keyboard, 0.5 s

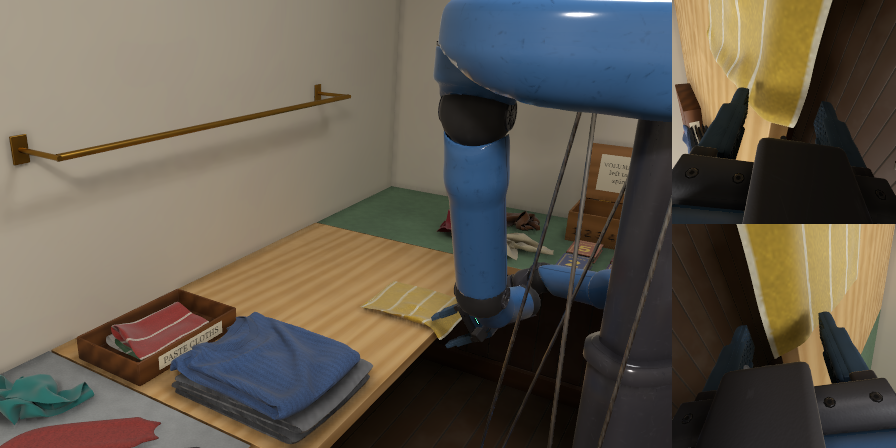R 374 767 1540, -69 58 44, -49 -82 31, 65. L 287 767 1404, -69 57 44, 48 82 -31, 66. Base. Camera 769, 1 33 94, 100 -2 0

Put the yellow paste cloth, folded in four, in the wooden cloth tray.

R> a18 f2 w12 L> a17 f2 w11
